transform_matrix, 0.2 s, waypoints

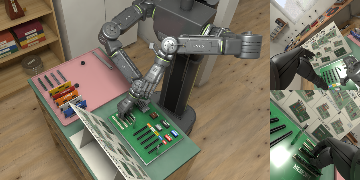R 542 12 38, -4 -2 -100, 96 -26 -4, 10, tips 13 27 104, 19 50 104, 5 50 105, -8 36 49, -18 35 44. L 515 113 330, 0 0 -100, -100 0 0, 81, tips 13 10 103, 18 -89 104, 3 -90 105, -11 -90 102, -24 -88 86. Base. Camera 1150 473 1202, -52 -35 -78, -61 79 4
right matrix: 0.260 0.965 -0.041 0.542 0.965 -0.261 -0.016 0.012 -0.026 -0.036 -0.999 0.038; gripper: 0.010; thumb: 0.013 0.027 0.104; index: 0.019 0.050 0.104; middle: 0.005 0.050 0.105; ring: -0.008 0.036 0.049; little: -0.018 0.035 0.044
left matrix: 0.000 -1.000 -0.002 0.515 -1.000 0.000 -0.001 0.113 0.001 0.002 -1.000 0.330; gripper: 0.081; thumb: 0.013 0.010 0.103; index: 0.018 -0.089 0.104; middle: 0.003 -0.090 0.105; ring: -0.011 -0.090 0.102; little: -0.024 -0.088 0.086
base: 0.000 0.000 0.000

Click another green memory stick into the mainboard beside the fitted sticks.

right matrix: 0.260 0.965 -0.041 0.542 0.965 -0.261 -0.016 0.012 -0.026 -0.035 -0.999 0.041; gripper: 0.013; thumb: 0.013 0.026 0.104; index: 0.019 0.052 0.105; middle: 0.006 0.052 0.105; ring: -0.008 0.034 0.052; little: -0.018 0.034 0.046
left matrix: 0.000 -1.000 -0.002 0.515 -1.000 0.000 0.000 0.113 0.000 0.002 -1.000 0.330
